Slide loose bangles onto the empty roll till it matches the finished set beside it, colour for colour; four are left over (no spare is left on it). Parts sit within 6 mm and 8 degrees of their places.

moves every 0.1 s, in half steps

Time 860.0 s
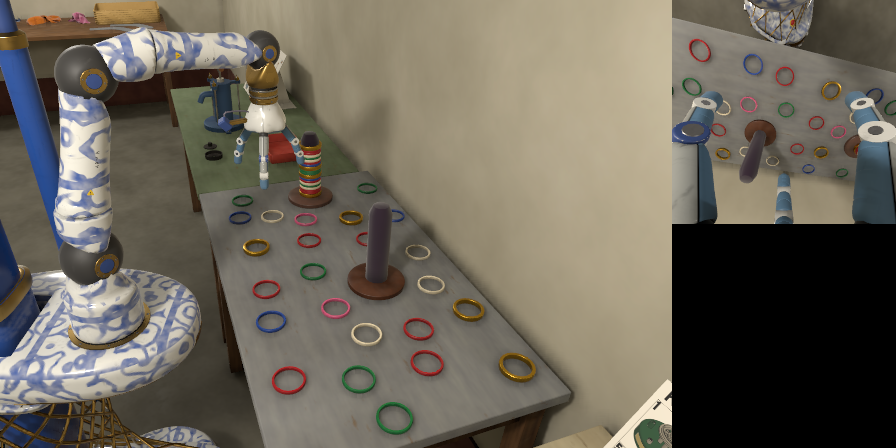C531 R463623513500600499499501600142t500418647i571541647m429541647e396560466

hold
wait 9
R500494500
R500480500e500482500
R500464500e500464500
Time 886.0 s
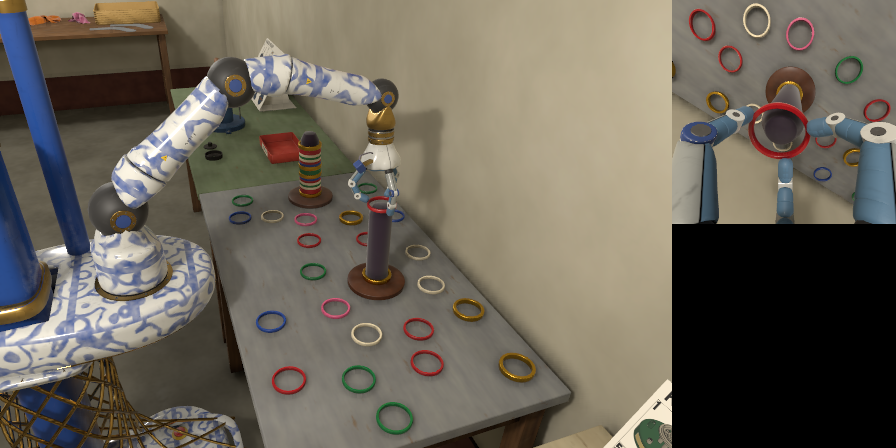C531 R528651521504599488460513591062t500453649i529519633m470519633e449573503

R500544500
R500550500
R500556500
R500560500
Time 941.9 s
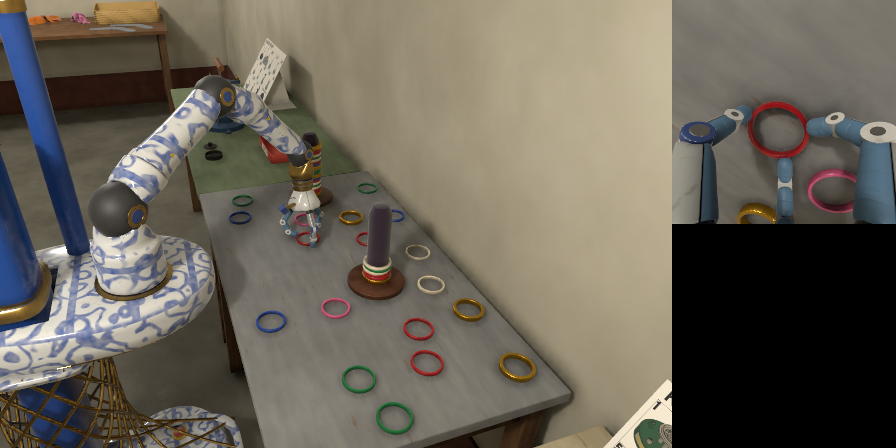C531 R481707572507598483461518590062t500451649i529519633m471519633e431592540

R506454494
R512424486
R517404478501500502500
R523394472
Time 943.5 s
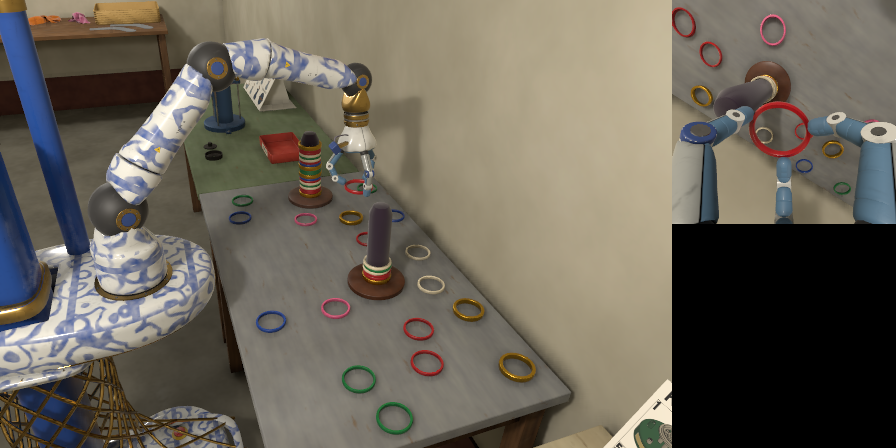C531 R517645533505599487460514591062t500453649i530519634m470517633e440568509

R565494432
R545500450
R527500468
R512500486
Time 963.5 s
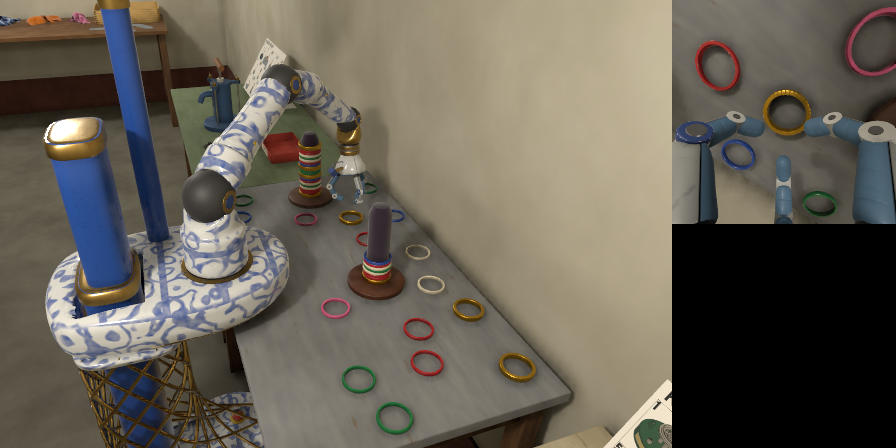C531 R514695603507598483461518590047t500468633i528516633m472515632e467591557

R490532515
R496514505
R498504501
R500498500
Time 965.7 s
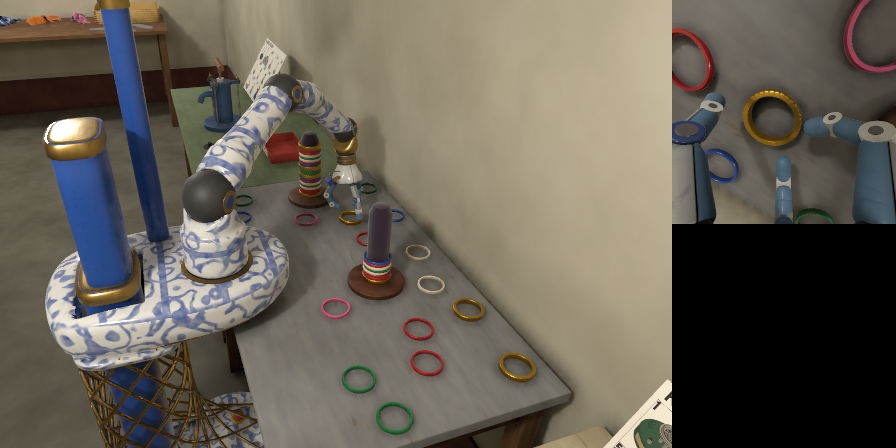C531 R512703605507598483461518590079t500421647i528516633m472515632e468596560

R500534500
R500524500
R499516498
R500506500
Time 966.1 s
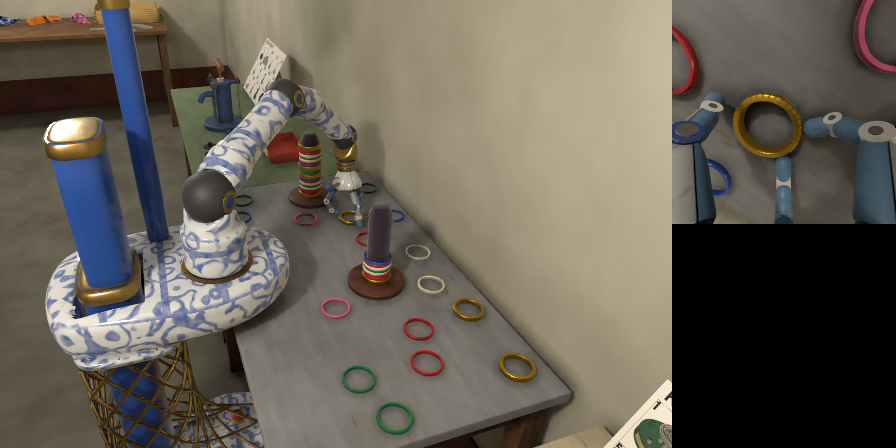C531 R512708605507598483461518590079t500421647i528516633m472515632e469600561

hold
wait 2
Rt500510502
Rt500518504
Rt500518503
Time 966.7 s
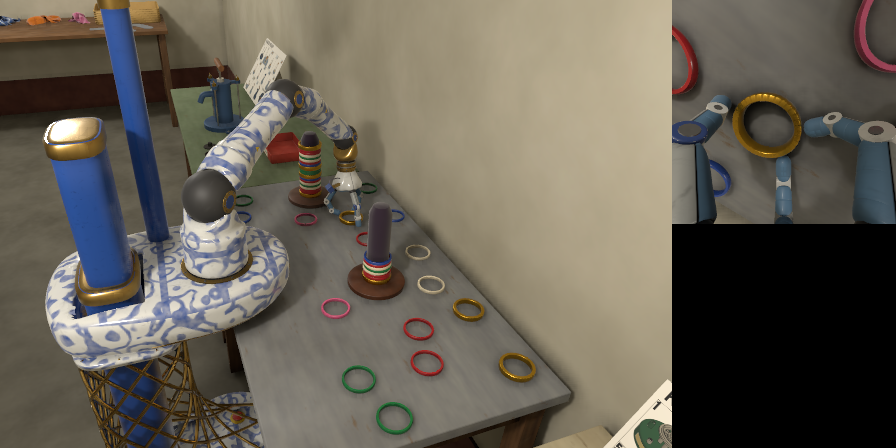C531 R512708605507598483461518590073t500431649i528516633m472515632e469600561

Rt500518502
Rt500518501
Rt500518500
Rt500517500
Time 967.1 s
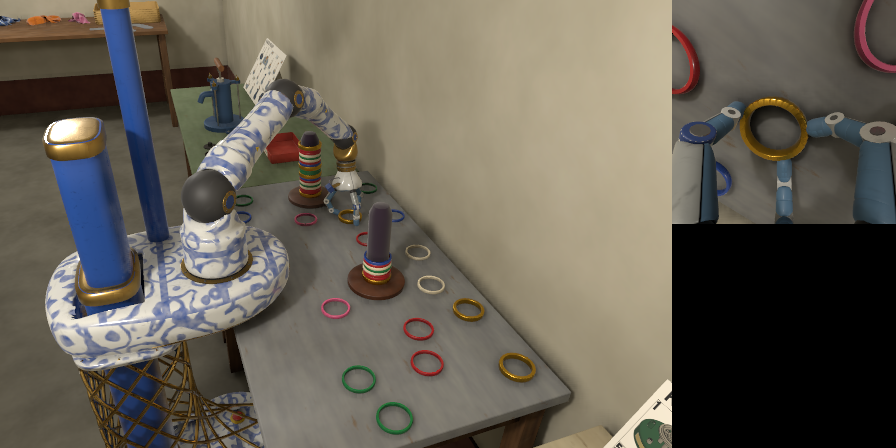C531 R513708605507598483461518590066t500444651i529518633m471517633e469600561

Rm502498500
Rt500513500i498496499m502497499
Ri497496499
Rm503496499
hold
R499500498
R500482493
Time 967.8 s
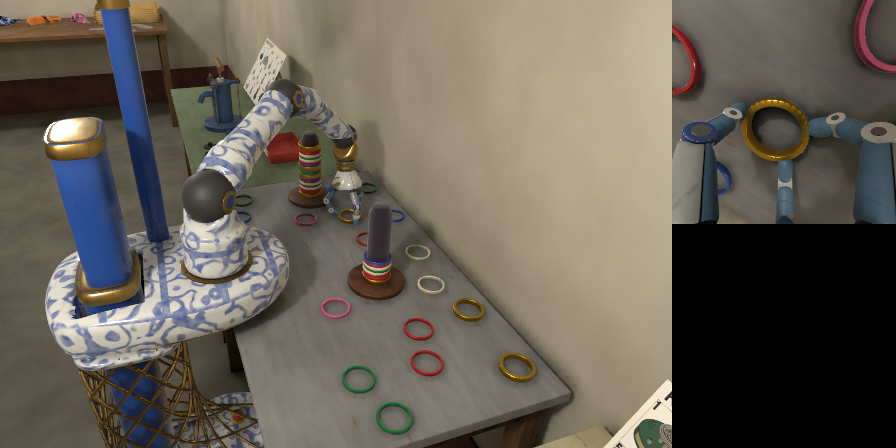C531 R512708605508598483461519590066t500446651i529519633m471518633e469600561

R503460485
R507432468e489440477
R508414454
R508408442
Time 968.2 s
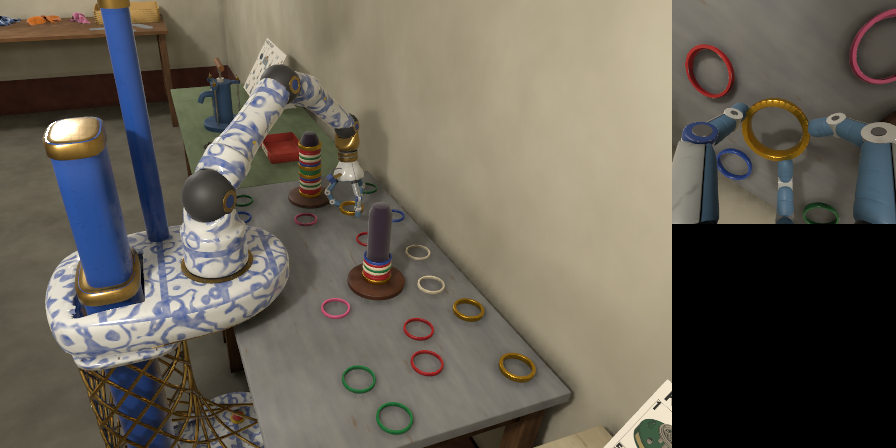C531 R513695599507598484461518590066t500446651i529520633m471519633e467588556

R511408436
R512410430
R515412426
R516416424
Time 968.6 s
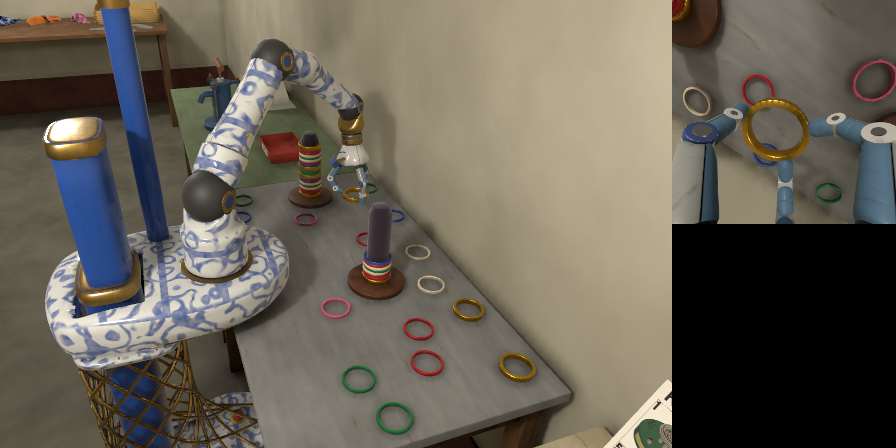C531 R516676585507598484461517590066t500446651i529520633m471519633e464571544

R515418422
R514422417
R514428413497500499500
R516434409
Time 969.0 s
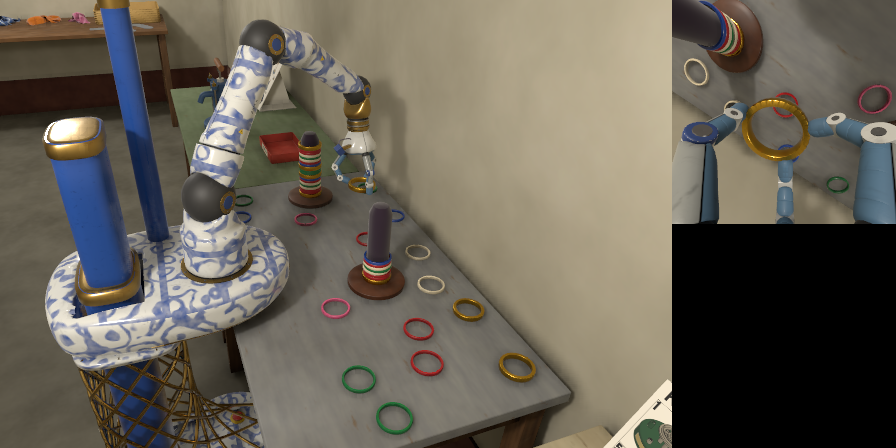C531 R519660568508598484461518590066t500446651i529520633m471519633e461560530

R517438407
R520444403
R519450398
R520460396
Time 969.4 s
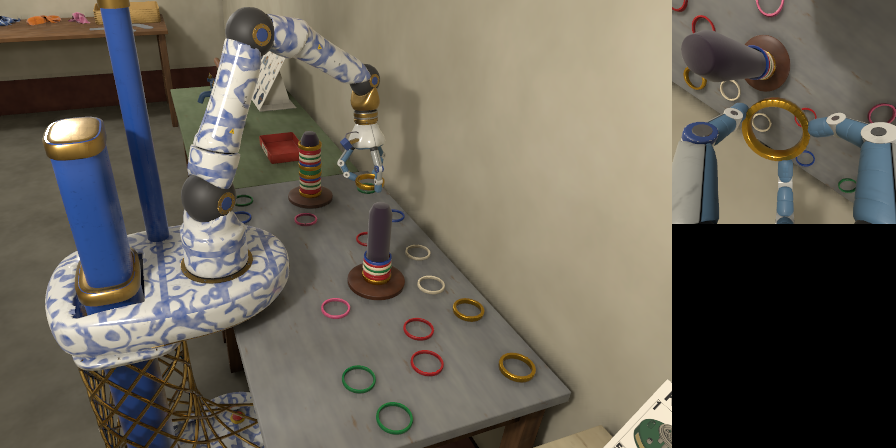C531 R523648547508598484461518590066t500446651i529520633m471519633e457552516

R517470395
R517482402
R516492412
R513498435
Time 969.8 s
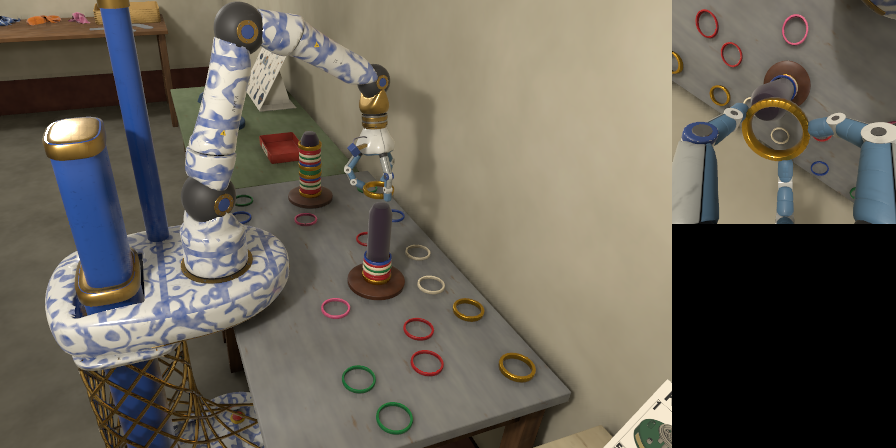C531 R526644527507598484461518590066t500446651i529520633m471519633e454549506

R509500460
R503500482
hold
hold
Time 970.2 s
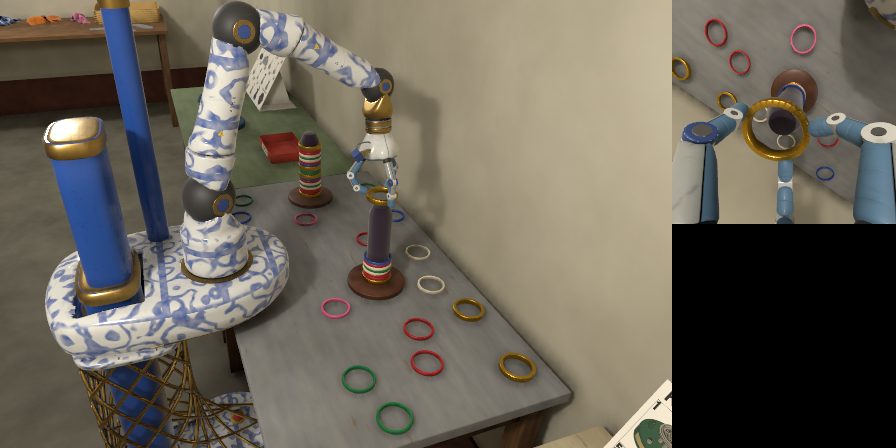C531 R527644521507598483461518590066t500446651i529520633m471519633e454548504

hold
hold
hold
R500516504e504504514
R501534506
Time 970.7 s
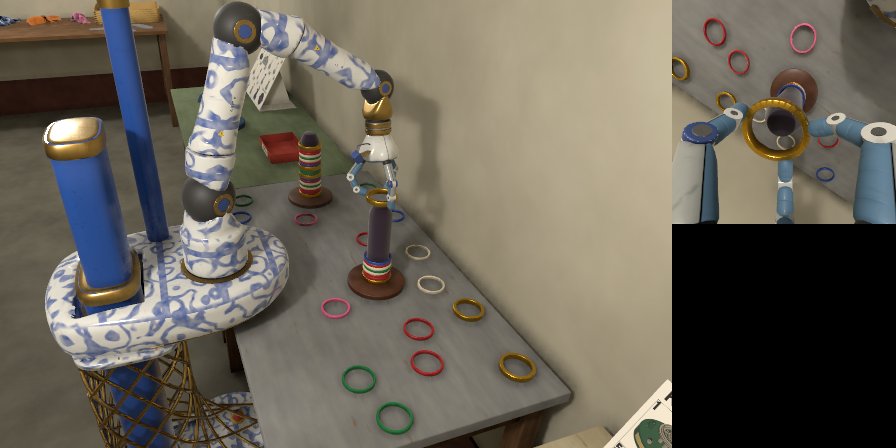C531 R527646522507598483461518590066t500446651i529520633m471519633e454548505

R501542506501500502500
R501542502
R500544500
R500546500
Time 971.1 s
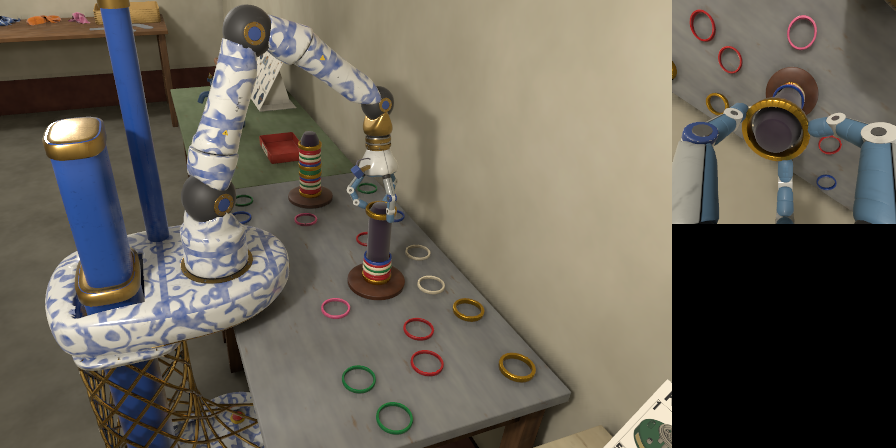C531 R527656522506598484461518590066t500446651i529520633m471519633e458550509

R500554500
R500558500
R500548500
R500532500
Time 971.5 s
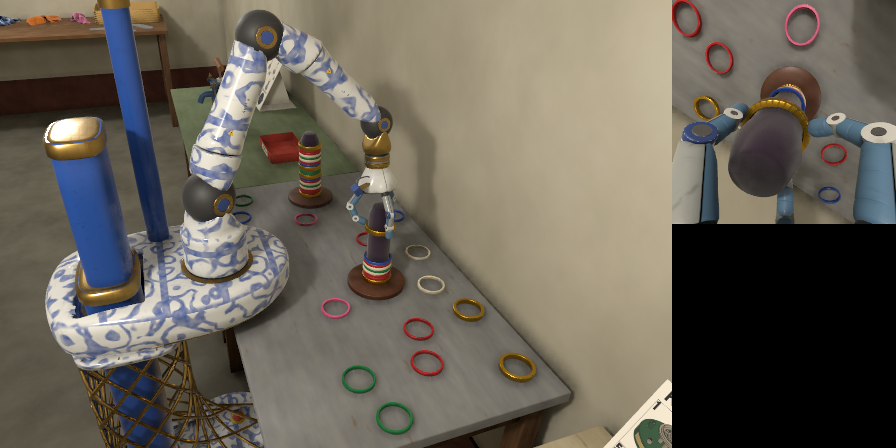C531 R527667522506598483461518590066t500446651i529520633m471519633e463553513

R500516500
hold
hold
hold
R500496500t500506500i498498499m502498499
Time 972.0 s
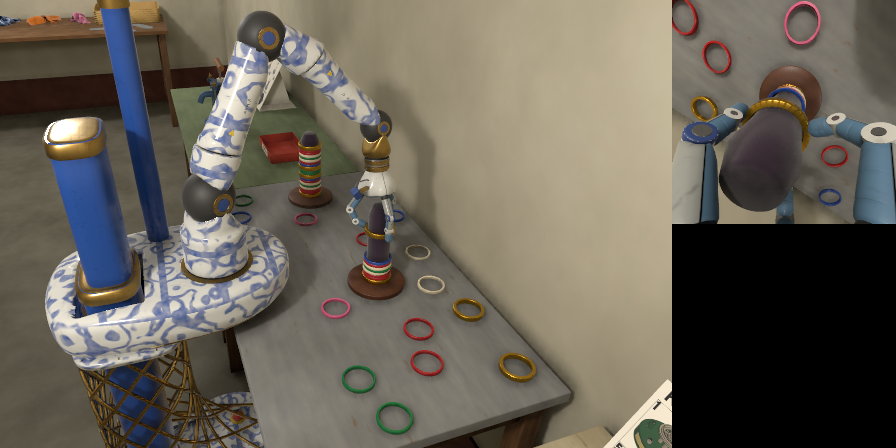C531 R527668522506598484461518590066t500446651i529520633m471519633e464554514

Rt500501500i499500500m501500500
R500494500t500499500i501500501m499500501
R501490497t500498500i502501502m498501502
R499476498t500498500i503501503m497501503
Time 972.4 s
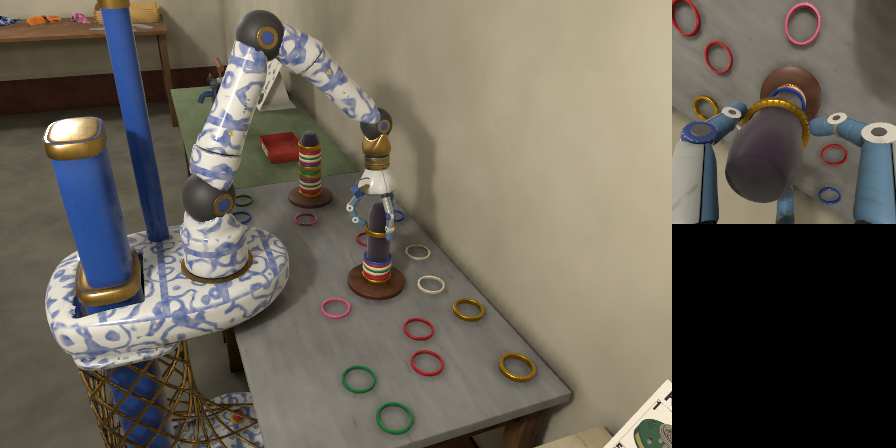C531 R527666522506598484461518590070t500444651i530521635m470520635e463553513

R500462500t500498500i503501504m497501504
R500440500t500492499i509504511m491504511
R500422500t500492497i512505510m488505510
R499414498t500494497i513505506m487506506
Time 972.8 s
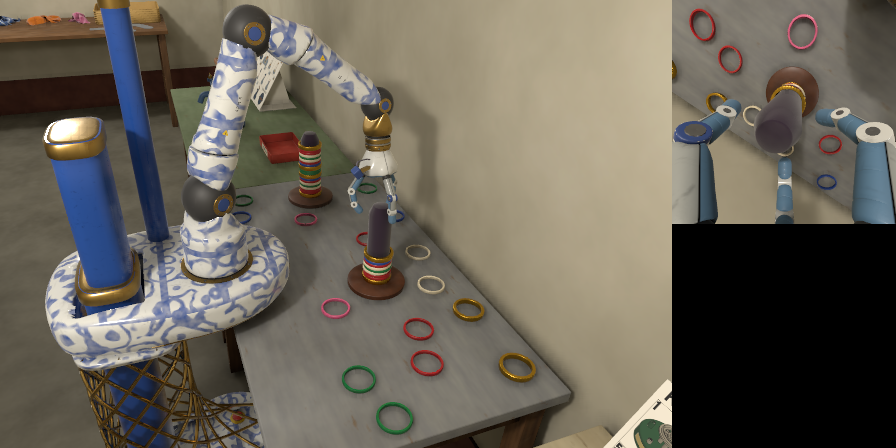C531 R527652522507598484461518590091t500437649i542526646m458525646e458550509

R498420501
R498438501t500501498
R500458500t500502499
R502480499t500503499
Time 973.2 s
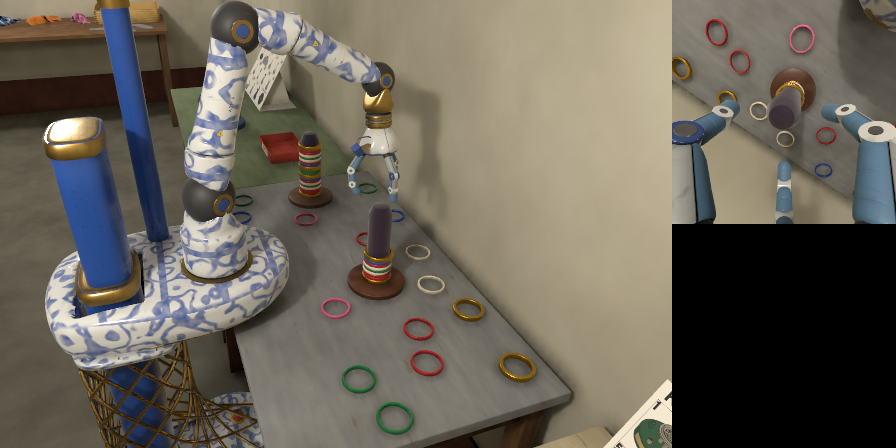C531 R527641522507598484461518590099t500437647i548528646m453528646e453548504

Rt500504499
R500500500t500504500
Rt500504500
Rt500504500
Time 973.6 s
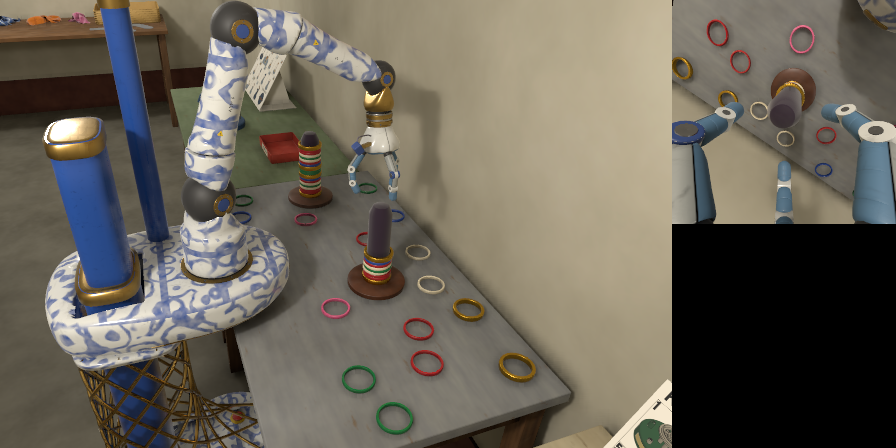C531 R527641522507598484461518590096t500442647i548528646m453528646e453548504

hold
Rt500502500
R500502500
hold
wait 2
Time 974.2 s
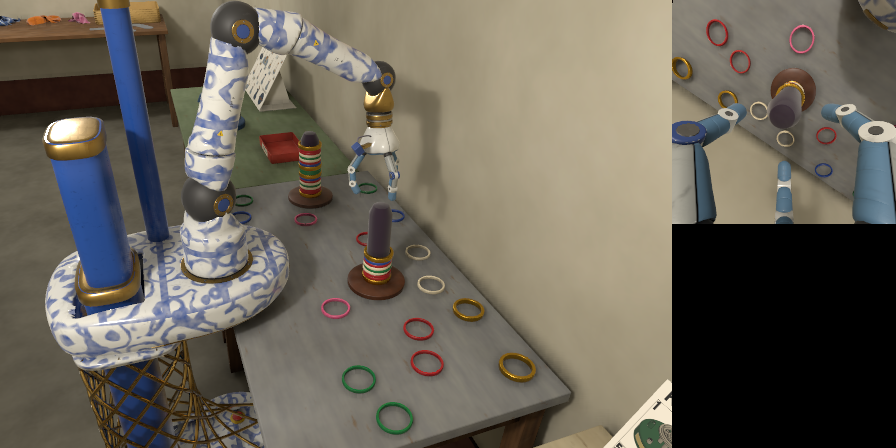C531 R527641522506598484461518590094t500445646i548528646m453528646e453548504

R480500521t500505500i495497500m505496500
R458502543t500510500i490494499m510494499
R440508563t500511499i489494497m511494497
R430514574t500511494i490494493m511494493
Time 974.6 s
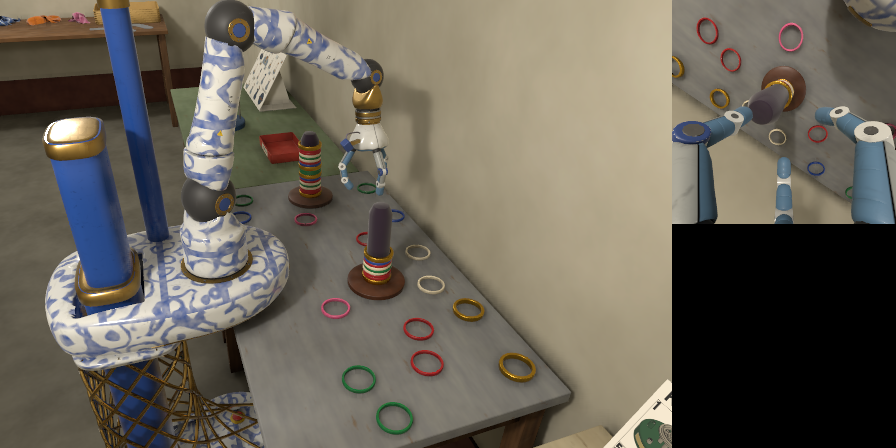C531 R520642530507598483461518590075t500454646i539523645m461523645e450547504

R425520578t500511490i489494488m511494488
R424524579t500511488i495497494m504497494
R424526579t500504495i496498494m503498494
R425528578i498499497m502499497
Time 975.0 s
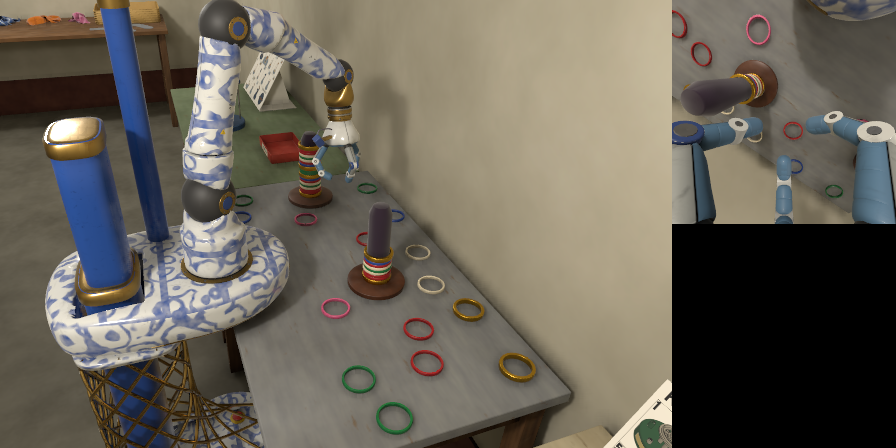C531 R504647547507598483461518590052t500467634i529517636m470517635e447547507

R424532577
R424534577t500501499e489510541
R427534577t500503498
R427536577t500502501i496497498m504497498
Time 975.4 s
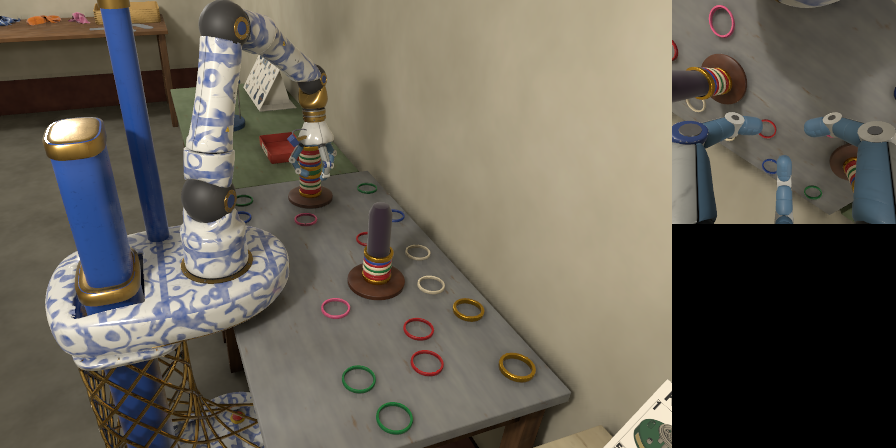C531 R488654563507598483461518590049t500467634i528516633m472516633e445550515

R429538576t500499501i500500499m500500499
R428540575t500501499i499499500m501500500
R426540576t500501497i502501501m498501501
R426540576
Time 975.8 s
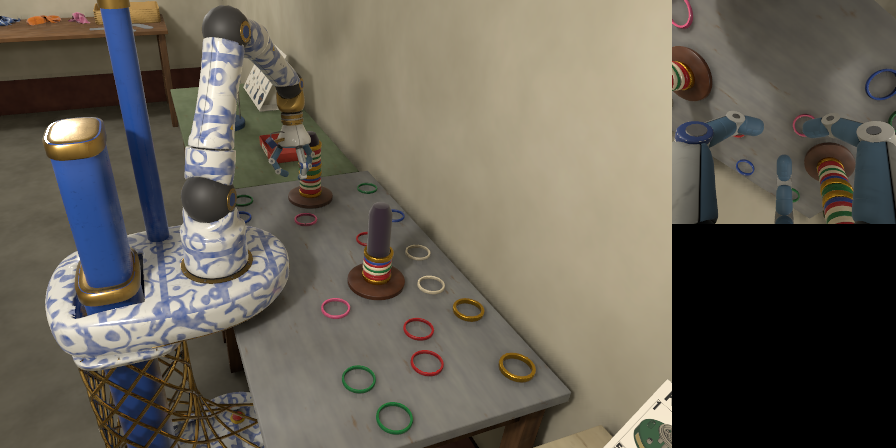C531 R472662579507598483461518590046t500468634i527515632m473516632e444554527

R428542575
R430544574
R430544574500500500500
R430546574
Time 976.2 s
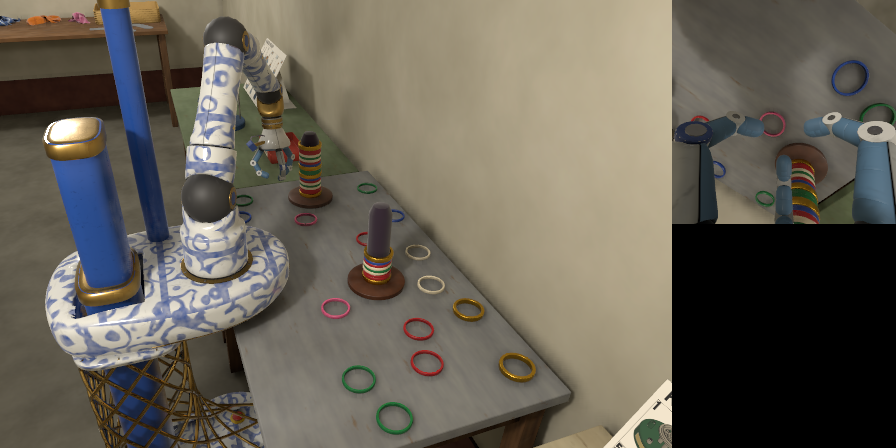C531 R457671595507598483461519590047t500468633i527516633m473516633e440562541

R430548574
R431548573e468556560
R432548574
R431550573
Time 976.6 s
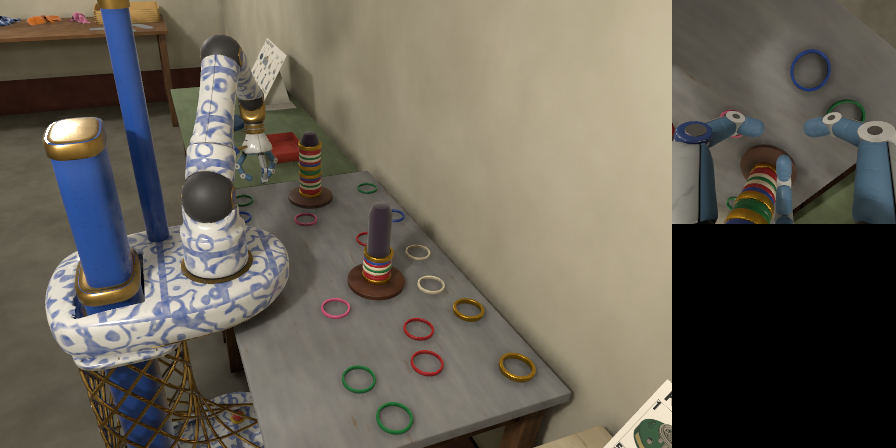C531 R444680609508598482461519590048t500468633i527516633m472516633e434575554

R433552572
R437554570
R442552564
R451550554
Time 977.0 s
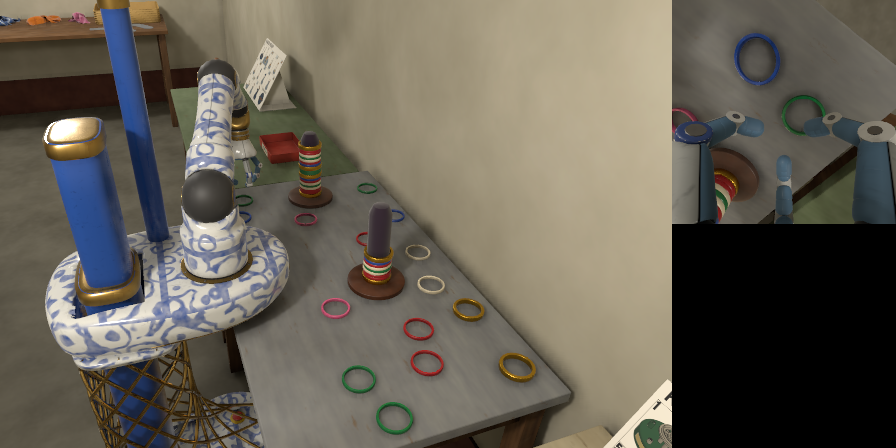C531 R428693625508598482461519590048t500468633i528516633m472516633e428592565

R467540538
R483528522
R493512509
R499502503
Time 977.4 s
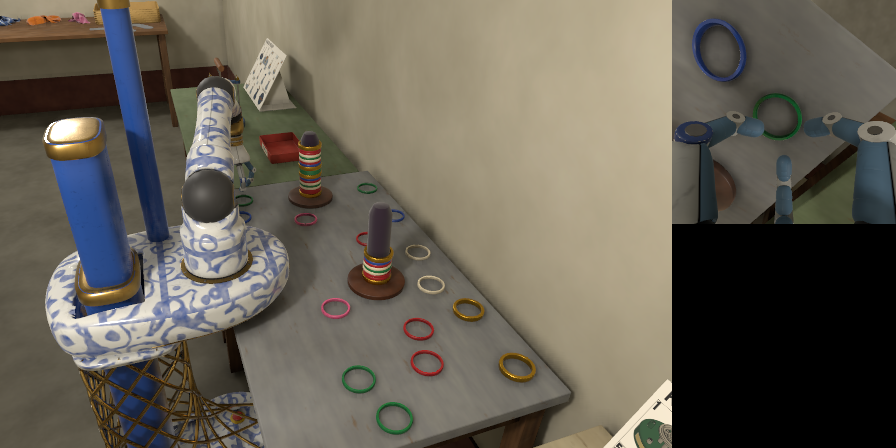C531 R423699631508598483461519590048t500468633i528516633m472516633e426601569

hold
hold
hold
Rt500490506
Rt500476510
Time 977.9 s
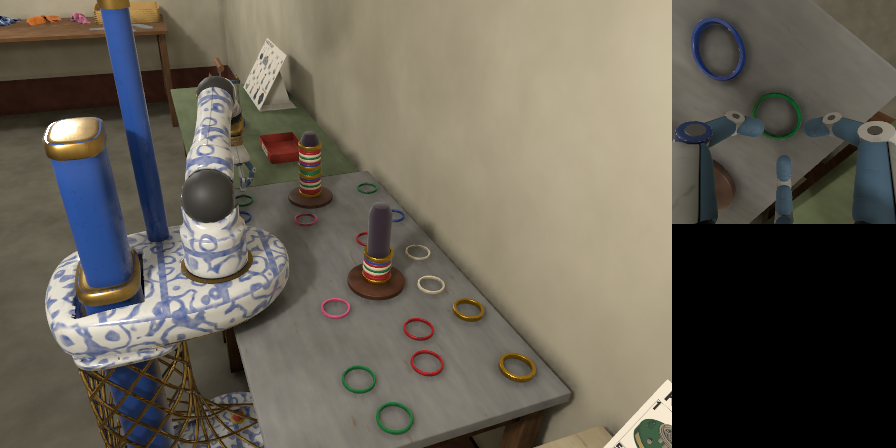C531 R423699631508598483461518590049t500466634i528516633m472516633e426601569

R500500500t500477509
Rt500483505
Rt500491503
Rt500494502
Rt500494502
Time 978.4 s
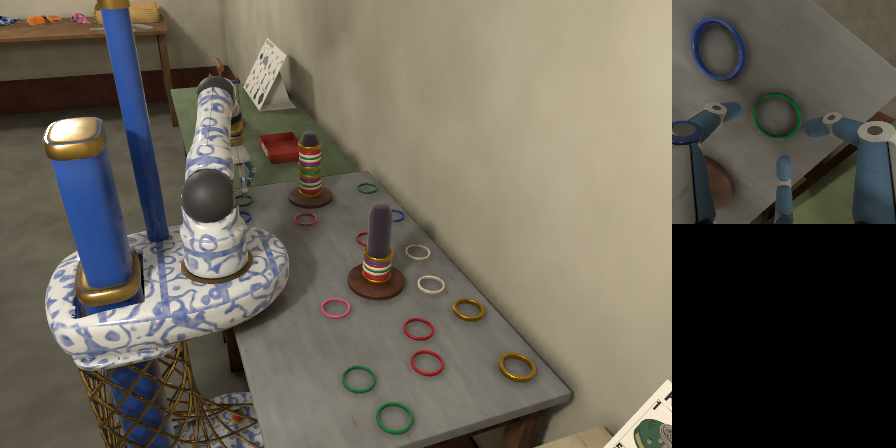C531 R423699631508598483461518590068t500438645i528516633m472516633e426601569

Rt500493502
Rt500494501
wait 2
R501516502
R502532503t500499500
R504536502
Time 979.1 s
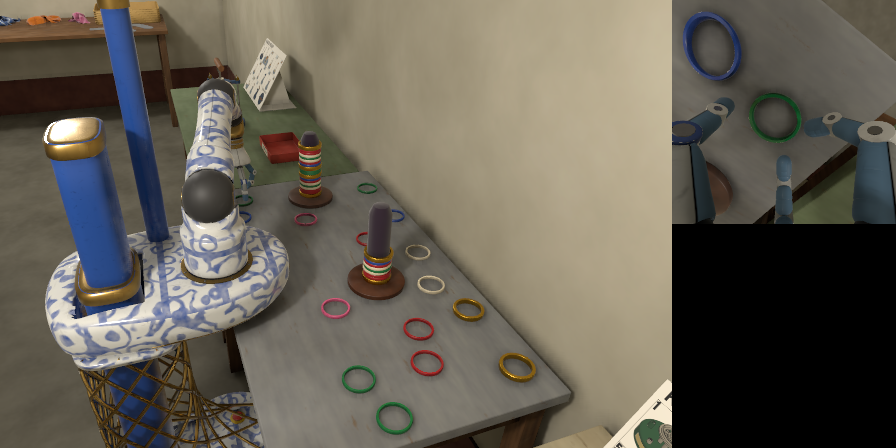C531 R424703631508598483461518590072t500431647i528516633m472516633e426603570

R503532501t500499500
R500524500t500499500
R500516500
R500508500
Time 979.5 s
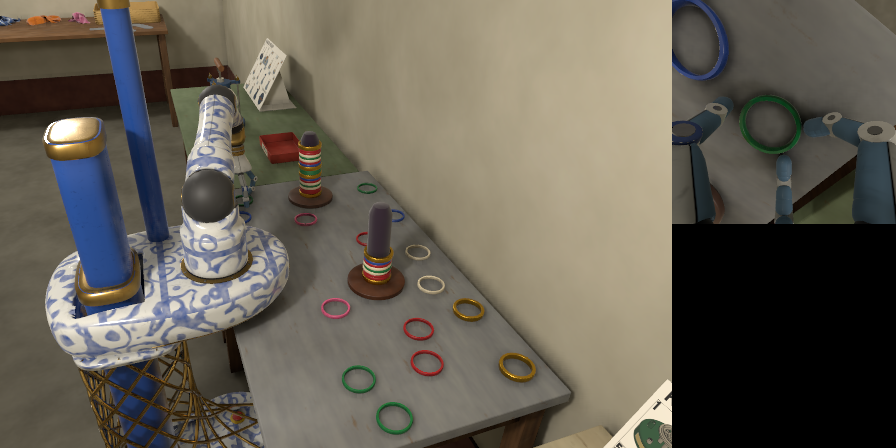C531 R424708631508598483461518590073t500430647i528516633m472516633e426607571

hold
hold
hold
Rt500517502
hold
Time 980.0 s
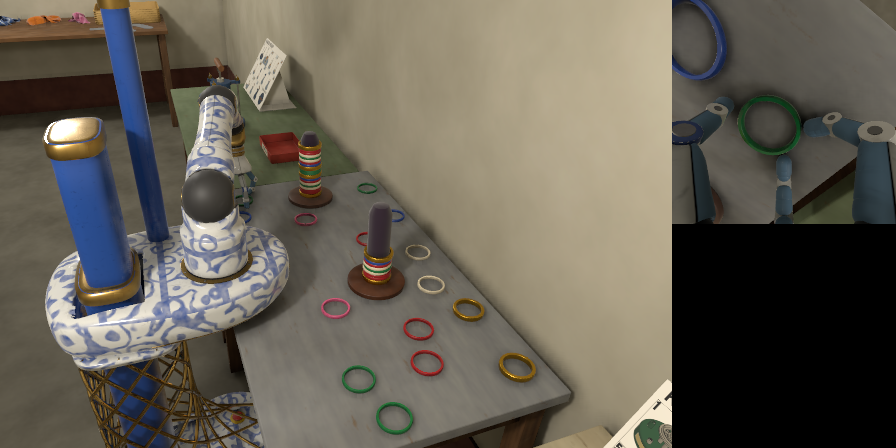C531 R424709631508598484461518590070t500434648i528516633m472516633e426607571

Rt500517502
Rt500516500
Rt500516500
Rt500516499
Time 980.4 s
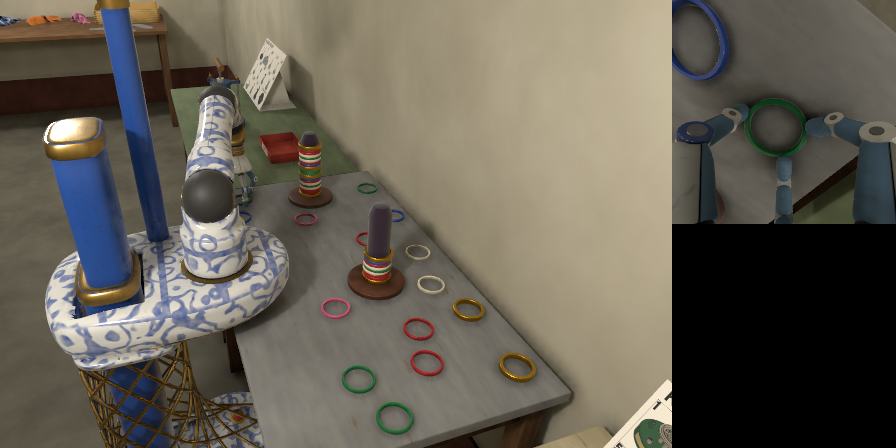C531 R424708631508598483461519590062t500448649i529518633m472516633e426607571

Rt500513500i498497499
Rt500511500
hold
Rt500510499m501500500
hold
Ri497496499
R500502500
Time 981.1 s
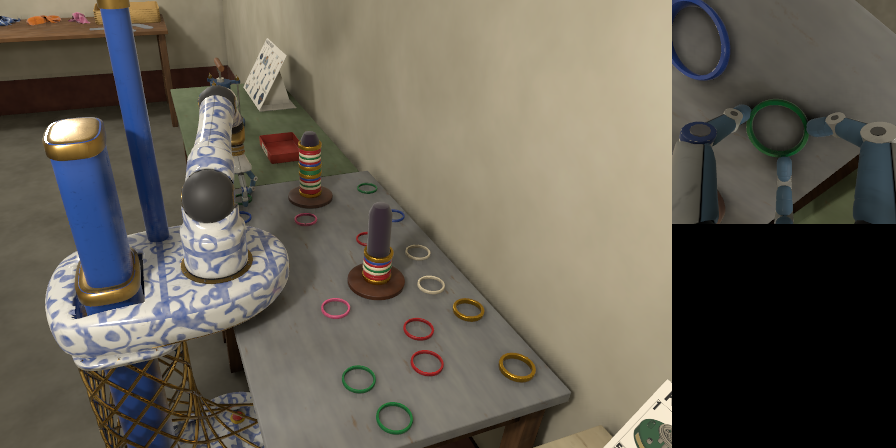C531 R424708631508598483461519590062t500450650i529519633m472516633e426607571

R508488490
R520472479
R538452462t500509499
R550442447t500509500m503498499
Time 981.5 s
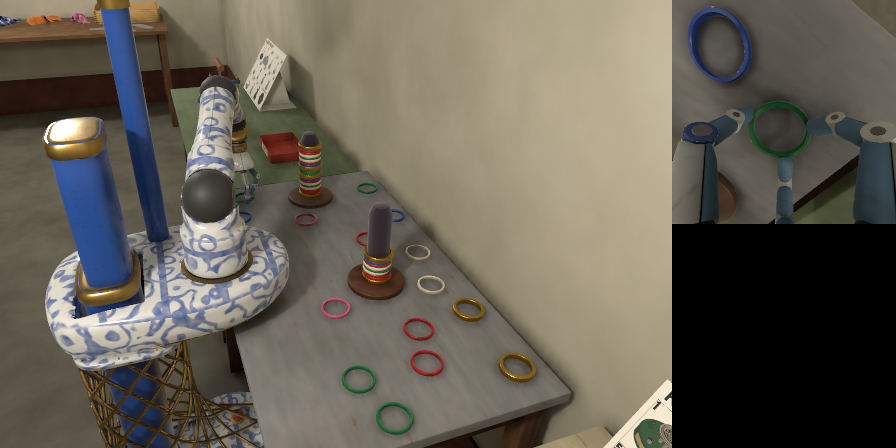C531 R428703627508598484461518590061t500453649i530518634m470518634e428598568

R559440438t500509499
R563440433500500500500t500506499m501499499e526414453
R565442432e525420448
R553452444e521440457
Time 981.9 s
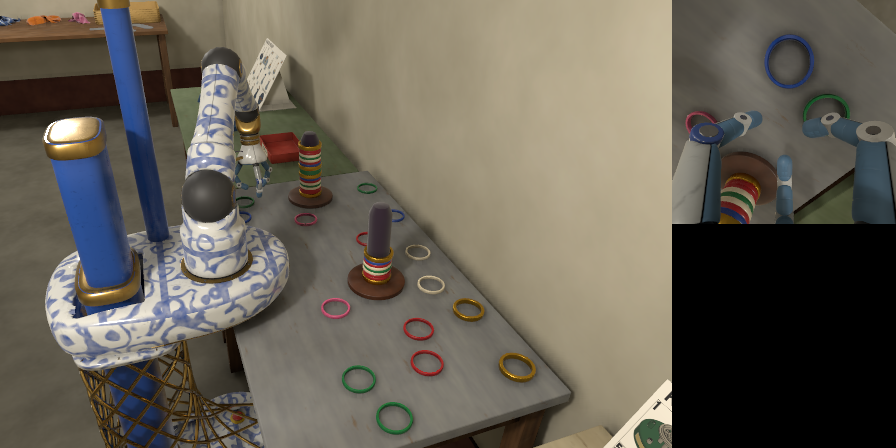C531 R441690614507599485461517590049t500464648i526515632m473516632e434579558

R528476469e510472478
hold
hold
hold
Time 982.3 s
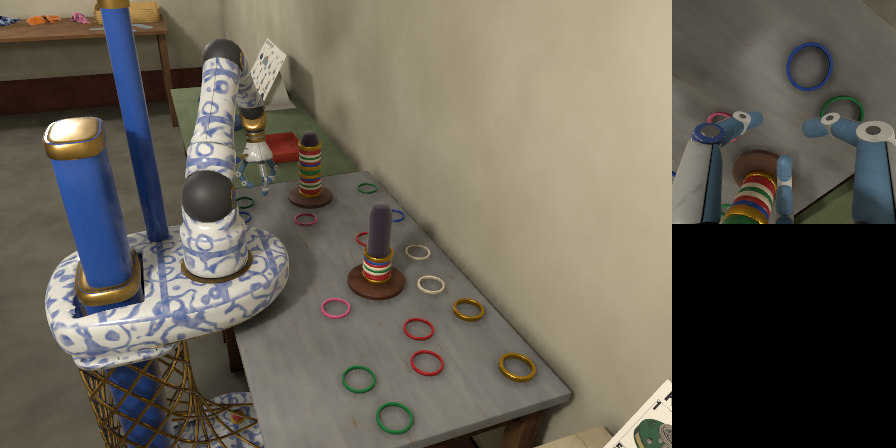C531 R444687610507598484461517590049t500464648i526515632m473516632e435575555

R500496500500500500500t500494500i504502504m496502505
R500494500t500485498i519511514m482510514
R500492500
R500490500
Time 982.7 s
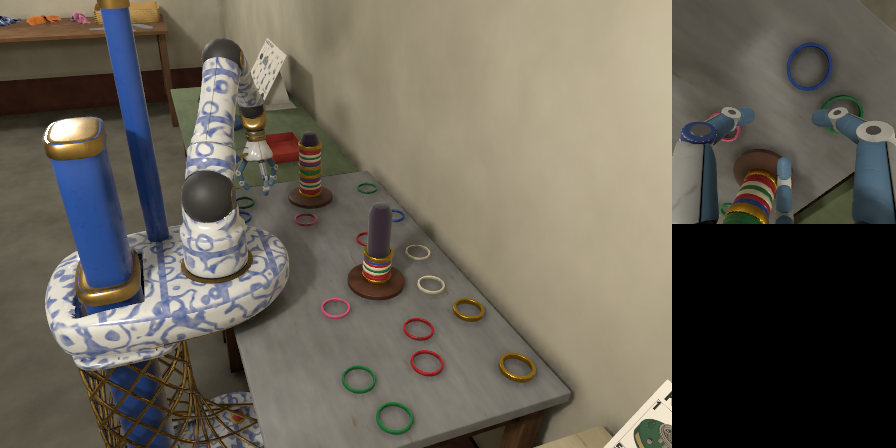C531 R444686610507598484461517590079t500452647i541523645m459524645e435575555

R500490500
R499492498
Rt500498500
R500498500
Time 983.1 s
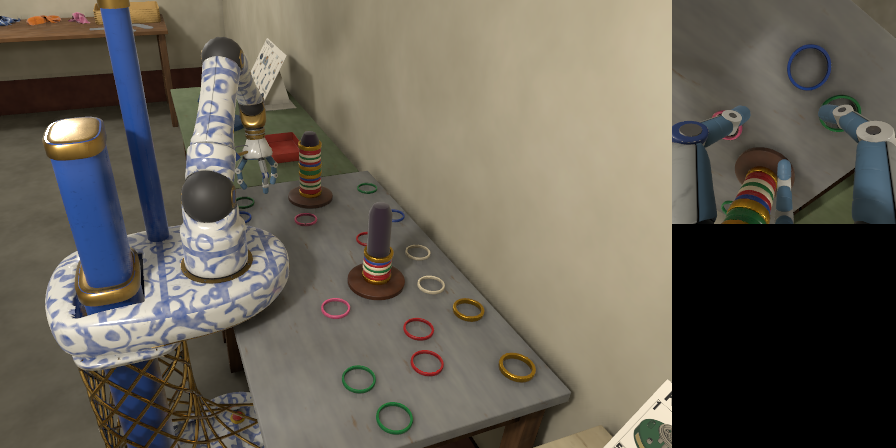C531 R444685610507598484461517590088t500448646i545526646m455526646e435574554

hold
hold
R492506507t500503500i497499500m502498500
R485512514t500509500i492496500m507495500
R475518521t500512495i489494495m511494495
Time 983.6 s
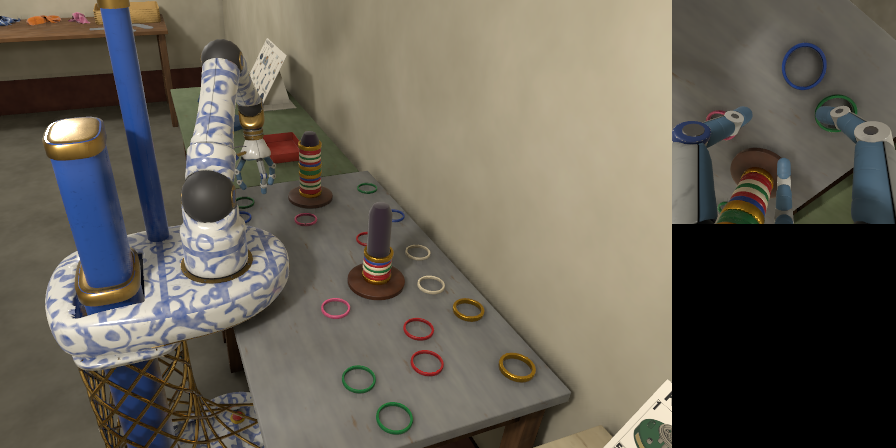C531 R442686612507598484461518590077t500454646i540523646m459523646e435576555

R471522526t500512492i490494492m511494493
R467526531t500511489i490494488m510494488
R463528536500500500500t500505494i496498494m504498494
R461528537i497498494m503498494
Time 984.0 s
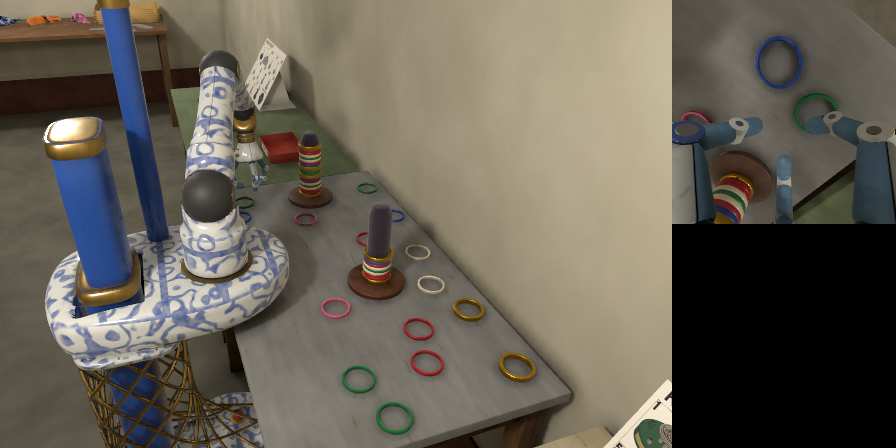C531 R435692619507598484461518590052t500466636i529517635m471517635e431583561

R462528534
R467526531t500500499
R471522529t500502497
R475516521t500502500i497499499m503498499
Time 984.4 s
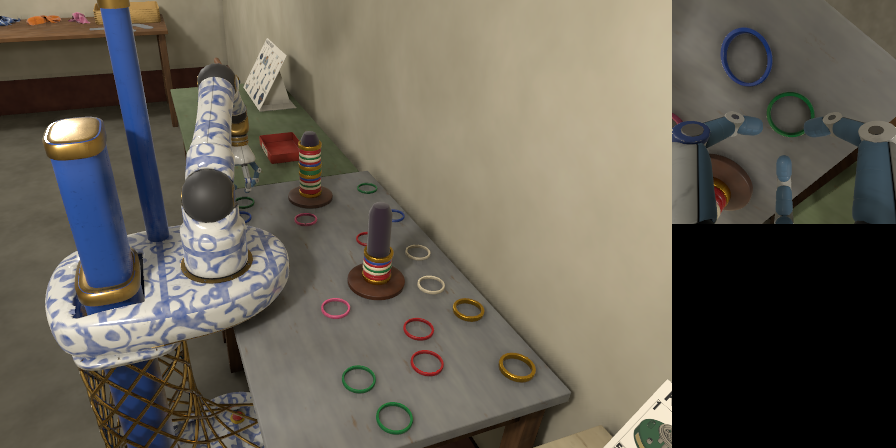C531 R428697625508598484461518590049t500467634i528516632m472516633e428592565

R481514516500500500500t500503500i494497498m506497498
R488510512t500501498i500500501m499500500
R492506510i502501501m498501501
hold
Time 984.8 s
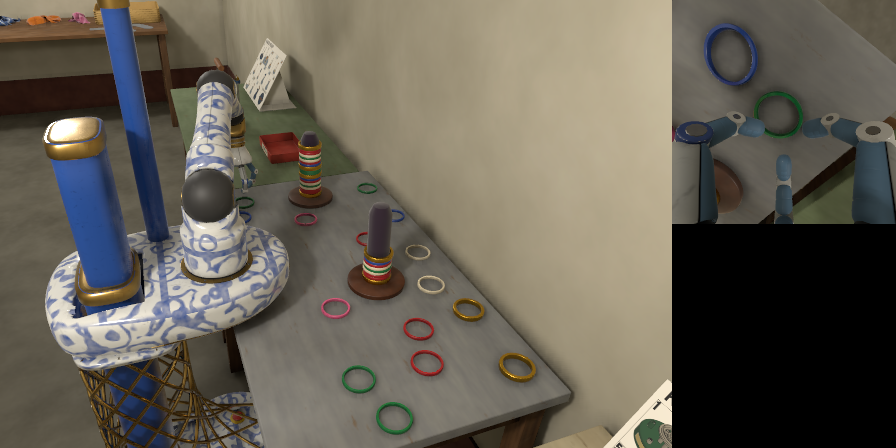C531 R425699627508598483461518590046t500469632i526515632m473515632e427597567

hold
hold
hold
Rt500489506
Rt500476510
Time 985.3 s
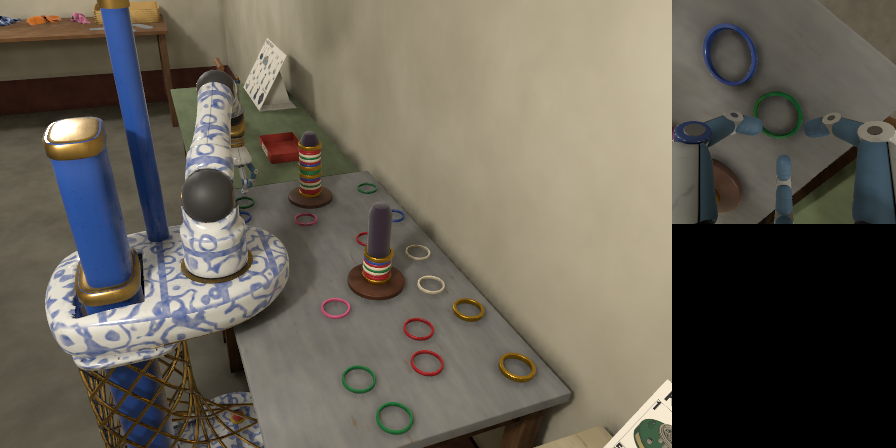C531 R425699627508598483461518590051t500462636i527516632m473515633e427597567

Rt500477509
Rt500483505
Rt500491503
Rt500495502
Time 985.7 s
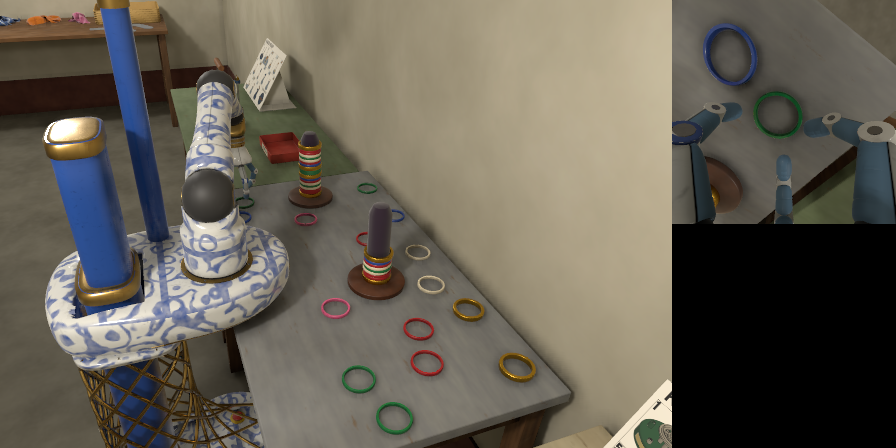C531 R425699627508598483461518590066t500440644i527516632m473515633e427596567

Rt500495502
Rt500493502
Rt500493501
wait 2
R500516500
